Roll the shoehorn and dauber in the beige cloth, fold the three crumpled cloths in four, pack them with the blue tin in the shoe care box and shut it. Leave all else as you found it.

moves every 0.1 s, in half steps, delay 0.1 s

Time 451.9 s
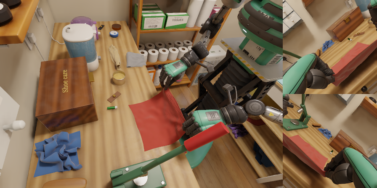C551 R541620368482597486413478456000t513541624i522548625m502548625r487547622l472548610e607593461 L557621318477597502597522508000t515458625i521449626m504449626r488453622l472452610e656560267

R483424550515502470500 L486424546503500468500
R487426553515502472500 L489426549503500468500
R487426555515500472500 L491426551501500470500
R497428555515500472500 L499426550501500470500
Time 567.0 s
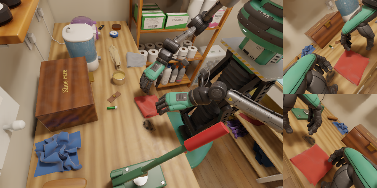C551 R526636366502600494424498435055t515512624i521582625m504582625r487583622l473584609e591592452 L540626337490599511599511494042t515481624i521424625m504423625r487424621l472421609e639576279

R492554457504510504500 L494486458493492507500t500499500i500501500m500501500
R496550482 L492486459493492509500t500503500i500499500m500501500
R500540496 L492488463495492509500
R497524514 L496492474496494504500
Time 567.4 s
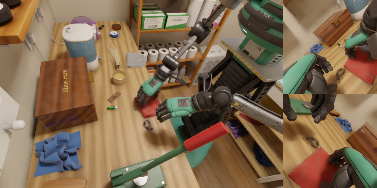C551 R524647358500600497421499439055t515512624i521582625m504582625r487583622l473585609e591593444 L538624328484599506599516499038t515479624i521426625m504426625r487425621l472423609e641573276

R493510529500502500500
R487504551t500499500 L500498498
R483504570502504500500
R480506584500506500500t499498500
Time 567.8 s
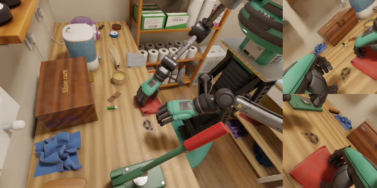C551 R523648364500600497421499439055t516512624i521582625m504582625r487583622l473585609e592593450 L538623325483598505599517501040t515481624i521426625m504426625r487425621l472423609e642573275

R481506590500510500500
R479506598500510500500t498498500
R479506600500510500500
R478506605502510500500t497498501
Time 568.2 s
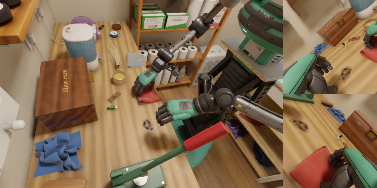C551 R518648382500600497417498444055t517512624i521582625m504582625r487583622l473585609e594590462 L538623325483598505599517501040t515481624i521426625m504426625r487425621l472423609e642573275

R478506603502510500500t497497501
R477506601500508500500t496497500m500501500
R479506596500506500500 L494500501500498502500t500498500i500502500m500502500r500502500l500502500
R482506584500506500500 L476500498498496504500t500495500m500501500
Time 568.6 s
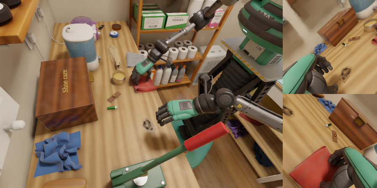C551 R514648401500600497414498450056t516511625i521582625m504582625r487583622l473585609e595585473 L538623325483598505599517501040t515481624i521426625m504426625r487425621l472423609e642573276

R486506568 L457500496499494506500t500499500i500501500m500501500l500501500
R492506541 L445500493497494506500t500495499i500502500m500501500l500501500
R496504518502502500500 L441500494497494508500t500501500i500500501
R501496506t498499500 L441500494497494508500
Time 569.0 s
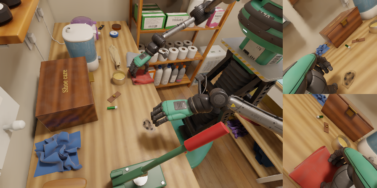C551 R512648412500600497413498452056t515511624i521582625m504582625r487583622l473585609e596582478 L530623324479598503598521504034t515477624i521428625m504428625r487427621l472425609e636577280

R502480504500500502500 L443500493497494508500
R504446504498500504500 L443500491497494508500i500500499
R508412503496500504500t501501500 L445500493497494510500
R519400506497498506500t502501500 L445498493497492510500
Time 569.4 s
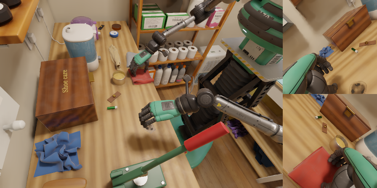C551 R512641412498600497412497452057t513510624i521582625m504583625r487583622l473585609e597579482 L518624323474596500596526507035t515478624i521428625m504428625r487427621l472425609e629580285

R531406507497496506500 L445500493497492508500
R539414508495494507500 L443500493497494508500e460506524
R537420509495496507500m500499500 L447500493497494508500e464504522
R525448506496496504500 L465498495
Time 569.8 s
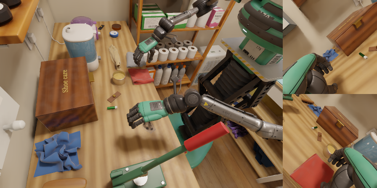C551 R518622414493600494414491450057t515511624i521582625m504583625r487583622l473585609e601571492 L506624321468595497594532511035t515478624i521428625m504428625r487427621l472425609e622581290

R510478501
R500496500500500500500
Re494496503
hold
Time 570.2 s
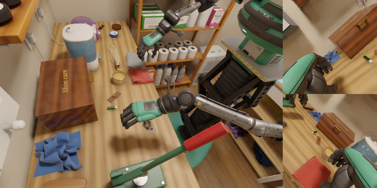C551 R520618414492599493414489449056t515511624i521582625m504582625r487583622l473585609e601569493 L503623321467594496593534512035t515478624i521428625m504428625r487427621l472425609e620582291

hold
hold
L502500500
L504500498 B501499500
L506500497 B502498500
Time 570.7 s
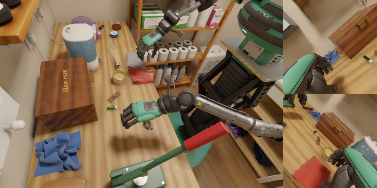C551 R520618414492599493414489449056t515511624i521582625m504582625r487583622l473585609e601568494 L503624321467594496593534512035t515478624i521428625m504428625r487427621l472425609e621582291

L508500495 B503497500
L508500495 B504497500
L512498495 B506496500
L516500494 B507495500
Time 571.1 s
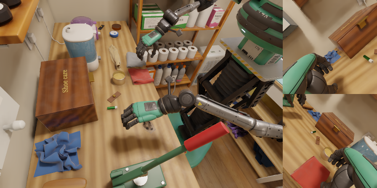C551 R518618415492599493414489449056t515511624i521582625m504582625r487583622l473585609e599568494 L503623321466594496593534512035t515478624i521428625m504428625r487427621l472425609e620582290

L519502490 B508493500
L519500490 B508492499
L521498490 B509492499
L523500492 B510492499
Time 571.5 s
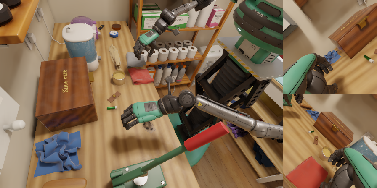C551 R515618417492599493414489450056t515511624i521582625m504582625r487583622l473585609e595568496 L503623321466594496593534512035t515478624i521428625m504428625r487427621l472425609e620581290

L527502487 B511491500
R500500498 L527500485 B512490500
L529500485 B513490500
L529498487 B513489499
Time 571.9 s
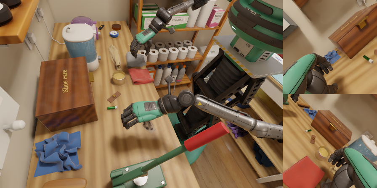C551 R509618419492599493414489450056t515511624i521582625m504582625r487583622l473585609e590568499 L503623320466594496593534512035t515478624i521428625m504428625r487427621l472425609e620580289

L531500487 B513489499
L533500485 B513488499
L535500487 B514488500
L535500485 B514488500
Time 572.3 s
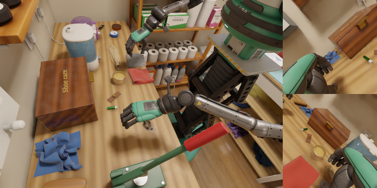C551 R503618422492599493414489450056t515511624i521582625m504582625r487583622l473585609e583568502 L503623321466594496593534512035t515478624i521428625m504428625r487427621l472425609e619579289

R500500500 L533500485 B514489500
L531500483e528482481 B514489499
L533500483e526480481 B514488499
L533500485e527480483 B514488499
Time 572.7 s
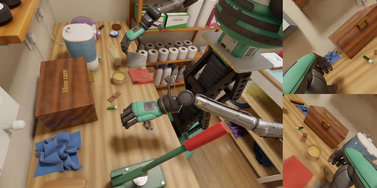C551 R496618425492599493414489450056t515511624i521582625m504582625r487583622l473585609e577568505 L503623321466594496593534512035t515478624i521428625m504428625r487427621l472425609e619575288

L531500487e527482485 B513489500
L529498487e527484485 B513489500
L529500487e525484486 B512490500
L529500487e523484488 B512490499
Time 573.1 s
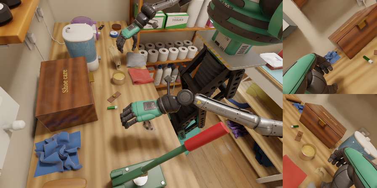C551 R490618428492599493414489450056t515511624i521582625m504582625r487583622l473585609e571568508 L503623321466594496593534512035t515478624i521428625m504428625r487427621l472425609e618572288

L527498487e521482488 B511491499
L525500488e521482490 B510491500
L521500490e517484490 B509492500
L519500490e515486491 B508493500
